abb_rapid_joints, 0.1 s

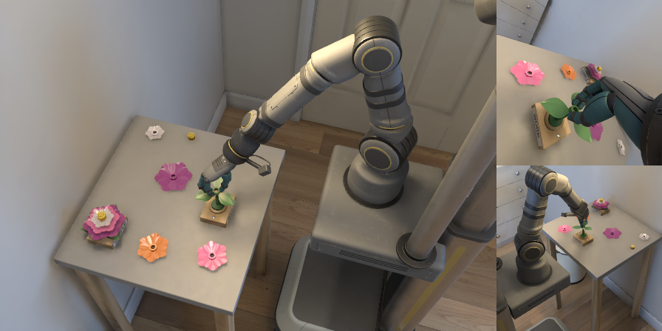R joints 18 11 30 134 85 11 -109, 428 131 102, 3 2 -100, 80 59 3, 13, tips 12 26 105, 18 51 106, 4 53 105. Torso joints 524. Base. Camera 164 755 1131, 17 -57 -81, -96 -29 0
MoveAbsJ [18.3,11.4,29.9,133.8,85.5,11.0,-109.0], vmax, fine, tool0;
g_MoveTo 13.3;
Set_thumb [11.6,25.8,104.6];
Set_index [17.7,50.9,105.6];
Set_middle [3.7,52.5,104.9];
Set_torso [524.2];
Set_base [0.0,0.0,0.0];

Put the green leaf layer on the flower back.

MoveAbsJ [20.6,13.5,29.8,135.3,103.6,15.0,-127.5], vmax, fine, tool0;
g_MoveTo 0.5;
Set_thumb [11.8,28.8,103.9];
Set_index [17.7,49.4,105.0];
Set_middle [3.8,52.0,104.7];
